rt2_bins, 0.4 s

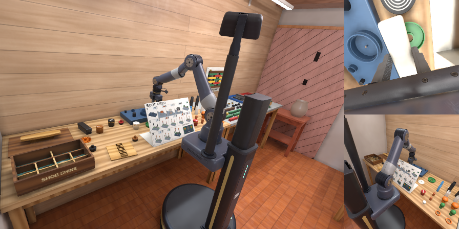R 566 122 163, 7 1 -100, -100 -6 -7, 41. Base. Camera -539 890 688, 69 -61 -39, -61 -78 12

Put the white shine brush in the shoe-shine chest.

0 128 128 128 128 128 128 177 137 196 129
